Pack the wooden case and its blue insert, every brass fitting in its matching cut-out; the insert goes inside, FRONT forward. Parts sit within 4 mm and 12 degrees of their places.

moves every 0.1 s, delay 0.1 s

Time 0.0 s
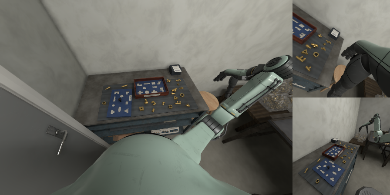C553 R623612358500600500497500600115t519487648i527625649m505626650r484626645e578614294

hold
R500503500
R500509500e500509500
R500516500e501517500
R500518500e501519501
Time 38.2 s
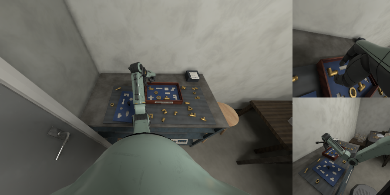C553 R511654409504600501572496569018t519529649i520582650m508552589r487548580e497641311

R512499493 B507500506
R510499494500502500500 B505500504
R508500497
R506500499500501499500
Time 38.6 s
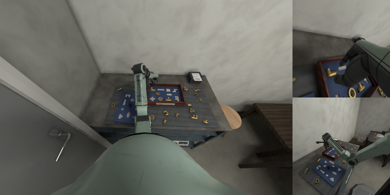C553 R515654407504600501574496567018t519529649i520582650m508552589r487548580e499642309

R505499499500501499500
R504500499
hold
hold
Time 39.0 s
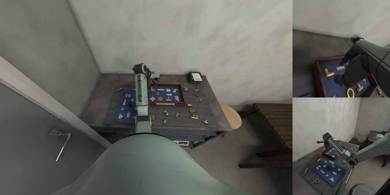C553 R517654407505600501575496566018t519529649i520582650m508552589r487548580e499643310

hold
R487500502500506500500t500498500i500502500
R473500506500512501500t500495500i499506500
R463500508500515501500t500492500i499509500
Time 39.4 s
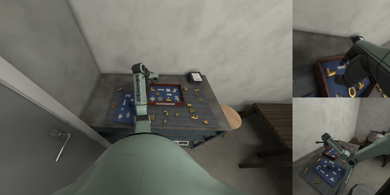C553 R511654408504600501580496559022t519528649i520585650m508552589r487548580e495640312

R459500509500517501500t500490500i499510500
R458501509501517501500t500489500i500510500
R459503508501517501500t500489500i500510500
R461512508500517501500t500489500i500511500
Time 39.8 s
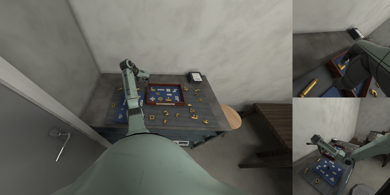C553 R493655412503600500593497536041t519515649i519598650m508552589r487548580e484631319

R464520508500515501500t500492500i500508500
R474526505500511501500
R487528502501506501500
R496518501
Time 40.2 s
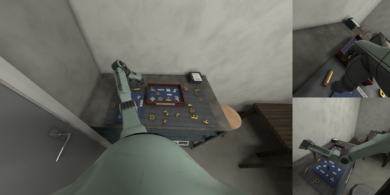C553 R482666414503600500598497519053t519507649i519605650m508552589r487548580e478624323

R500506500
R500500500
hold
R500501500i500498500
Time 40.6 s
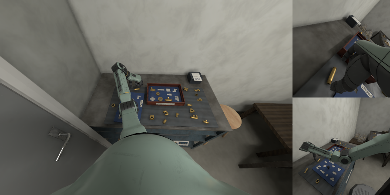C553 R481667414502600501598498519053t519507649i519605650m508552589r487548580e478624323

R498509501t500504500i500495500
R496519501
R497520501i500495500
R499516501t500503500i500495500
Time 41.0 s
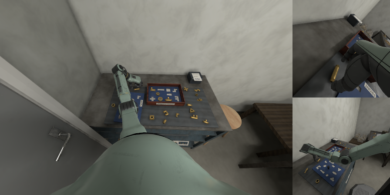C553 R480674414502600500598498520047t519510649i519600650m508552589r487548580e477624323

R500511500500500501500t500503500i500495500
R500507500t500503500i500495500
Rt500504500i500495500
Rt500504500i500495500
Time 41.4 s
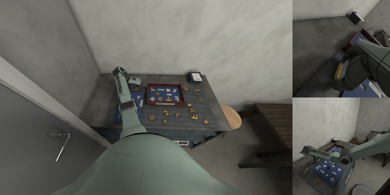C553 R480677415501600500598499519040t519514649i519594650m508552589r487548580e477625323

Rt501500500i500499500
Rt501505500i501495500r500500499
Rt501511499i502489499m500500497r500500497
Rt500516498i502485498m500500496r500500496
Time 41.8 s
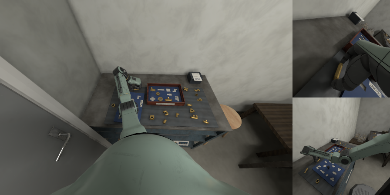C553 R480677415501600500598499520039t520515649i520593650m508552588r487548578e477625323

hold
Rt501517498i502483497m500500496r500500497
R500498500m500500496r500500497
R500495500m500500496r500500497
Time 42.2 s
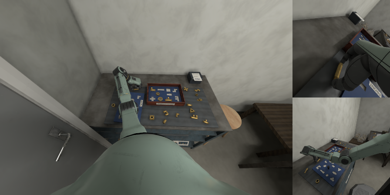C553 R480677415501600500598499520037t520516649i520592650m508552583r487548574e477625323

R500491500m500500496r500501497
R501487500m500500496r500501497
R504480500
R510473499500501500500m500501497r500501497
